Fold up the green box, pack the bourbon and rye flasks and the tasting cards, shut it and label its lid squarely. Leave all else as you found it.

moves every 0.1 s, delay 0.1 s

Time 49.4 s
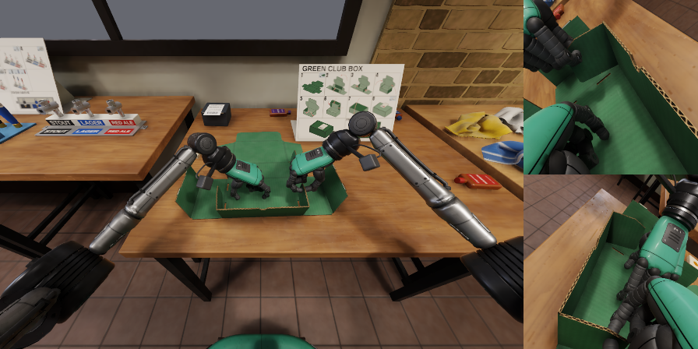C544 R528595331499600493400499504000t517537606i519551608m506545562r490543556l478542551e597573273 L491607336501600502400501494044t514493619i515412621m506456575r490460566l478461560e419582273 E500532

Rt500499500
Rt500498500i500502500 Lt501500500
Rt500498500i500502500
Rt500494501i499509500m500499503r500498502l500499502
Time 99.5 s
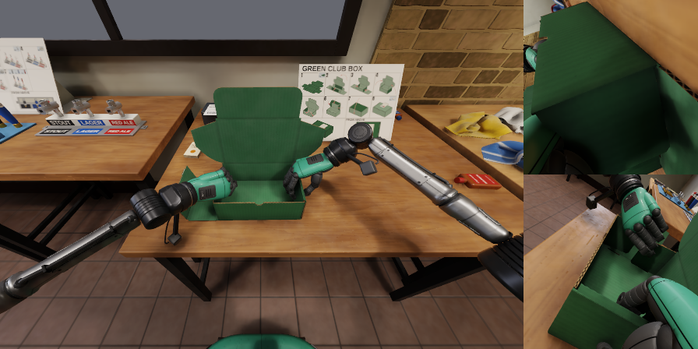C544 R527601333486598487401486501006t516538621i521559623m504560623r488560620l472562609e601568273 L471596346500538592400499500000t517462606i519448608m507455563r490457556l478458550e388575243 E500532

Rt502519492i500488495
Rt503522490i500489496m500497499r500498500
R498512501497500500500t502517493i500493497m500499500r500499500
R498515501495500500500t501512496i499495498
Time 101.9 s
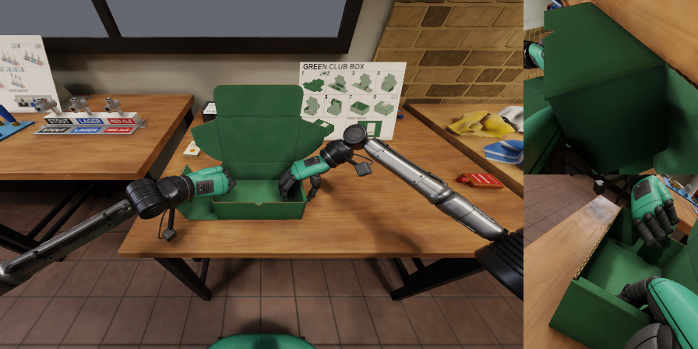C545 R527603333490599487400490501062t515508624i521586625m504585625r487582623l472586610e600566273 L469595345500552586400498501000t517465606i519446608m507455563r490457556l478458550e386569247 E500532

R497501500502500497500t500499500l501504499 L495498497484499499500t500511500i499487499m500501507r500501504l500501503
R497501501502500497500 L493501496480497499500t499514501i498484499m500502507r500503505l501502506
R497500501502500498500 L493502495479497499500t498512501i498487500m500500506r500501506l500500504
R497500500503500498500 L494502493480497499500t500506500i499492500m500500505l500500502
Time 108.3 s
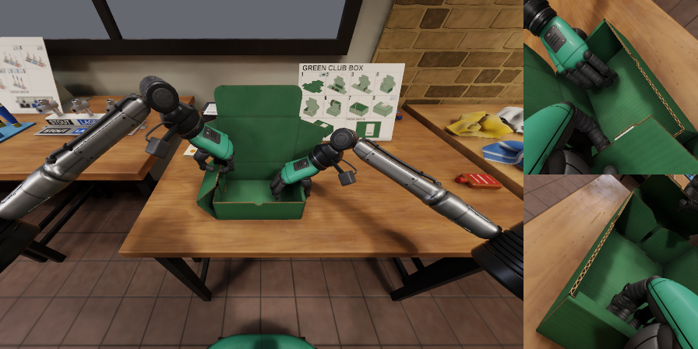C545 R523605335500600500400500501063t515507624i521585626m504585625r487580622l473582609e599567275 L469581337476596515403478489000t516465606i519449608m507454563r490457556l478458551e401559277 E500532

Lt503488493i503512490m500501499
L501502502500500499500t503489495i502510493m500501500
Lt503498507i499500508m499504512r500502504l501501501
Lt502517518i498474519m498491543r500506527l503507514
Lt498537517i501452515m498463558r498480558l502500541
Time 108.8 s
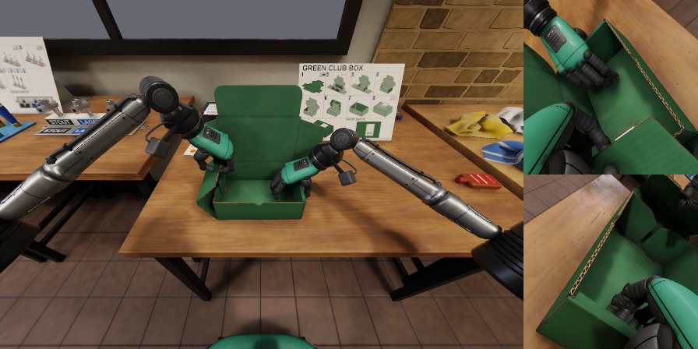C545 R523605335500600500400500501063t515507624i521585626m504585625r487580622l473582609e599567275 L469581337477596515403478489000t517466611i518447615m506459571r490459559l479459552e401559277 E500532

Lt496538509i502460506m498439545r495446560l496468554
L500501501t498525501i503477498m499447518r498433534l486434535
Lt500514498i502488497l493440509
Ll500471495
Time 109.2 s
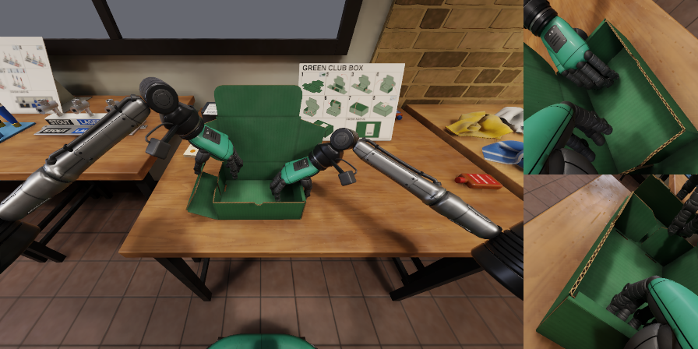C545 R523605335500600500400500501063t515507624i521585626m504585625r487580622l473582609e599567275 L469582337477596515403479489093t515507625i520399626m504399626r487404624l470414610e401559277 E500532

Lt500504499r500494498l502492496
Lr500497499l501494497
L498500501499500498500t500493501i500503501m500503500r500501499l501504502
L490496501497500492500t500488501i500509501m500509500r500508500l500510504
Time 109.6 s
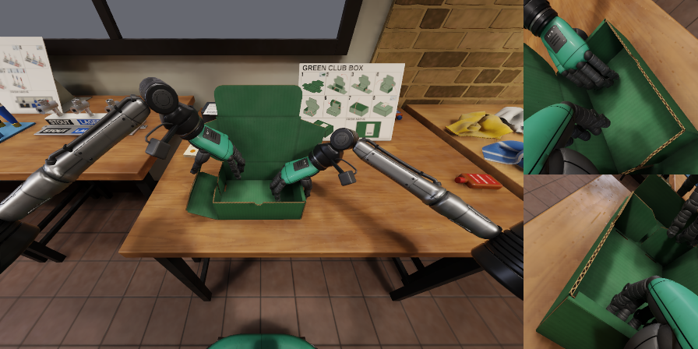C545 R523605335500600500400500501063t515507624i521585626m504585625r487580622l473582609e599567275 L469582337478596515403479489096t515512623i521394624m504394625r487394622l472398603e401559276 E500532

L481491500495500486500t500488501i500511501m500512500r500512500l500510504
L477488500495500483500t500488500i500512500m500512500r500512500l500508503
L477489500494500482500t500488500i500511500m500512500r500512500l500510502
L477490501494500482500t500487500i500512500m500512500r500512500
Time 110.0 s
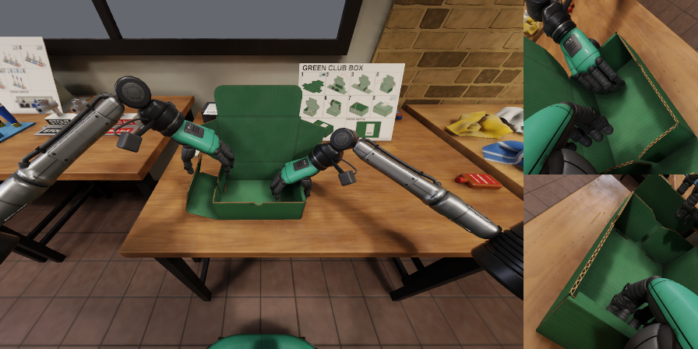C545 R523605335500600500400500501063t515507624i521585626m504585625r487580622l473582609e599567275 L463577336498600510401499490072t515496624i521409625m504408625r487408622l472410609e394560269 E500532

L477492501495500482500t500489500i500512500m500512500r500512500
L476497500497499482500t500496500i500505500m500505500r500505500l500503499
L475502500499498482500t500498500i500505500m500505500r500505500l500503500e486505476
L474507500501498482500i500502500m500501500l500503500e487506475
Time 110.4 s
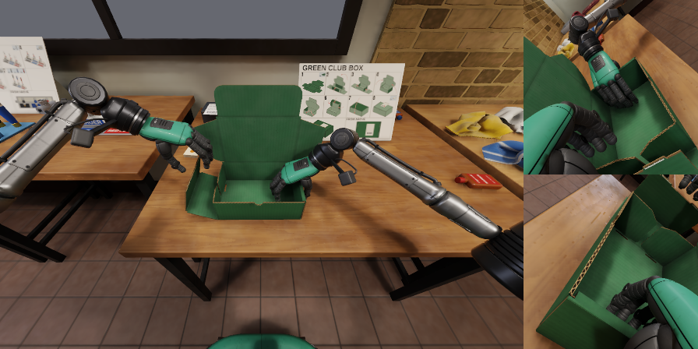C545 R523605335500600500400500501063t515507624i521585626m504585625r487580622l473582609e599567275 L455574335522597504403522489049t515485624i521421626m504420625r487420622l472418609e390562263 E500532

L474509500502497482500t501489498i500507499m500504499r500503500e490508476
L475511500502497482500t500499500i500501500m500501500e494510477
L475512501502497482500t500490498i500506499m500505499e497512481
L476514500502498482500t499504500i500498500m500500501e500514484
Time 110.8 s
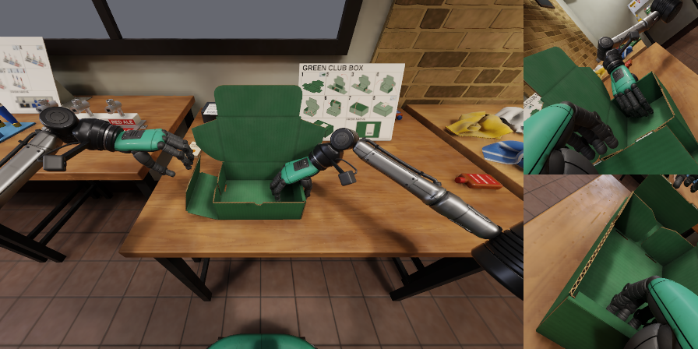C545 R523605335500600500400500501063t515507624i521585626m504585625r487580622l473582609e599567275 L443578335550586509415551486040t515480624i521425625m504423625r487423622l472421609e386567250 E500532

L479519500502497483500m500499500
L484525500502497483500t500506501
L490533499503498483500
L495538500503498485500
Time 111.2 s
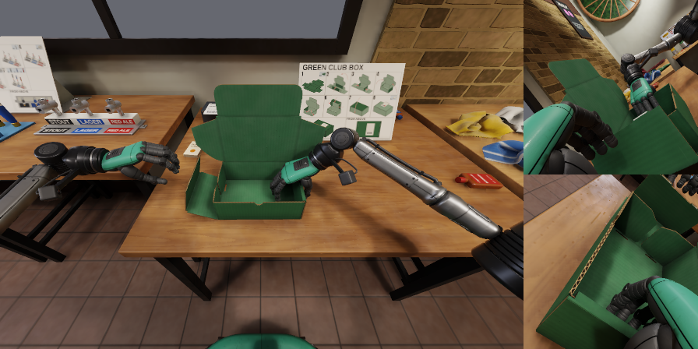C545 R523605335500600500400500501063t515507624i521585626m504585625r487580622l473582609e599567275 L436584335568572514430569486043t515482624i521424625m504424625r487423622l472421609e387573246 E500532

L499537500502498487500
L501524500501499493500
L501508501500499498500
hold
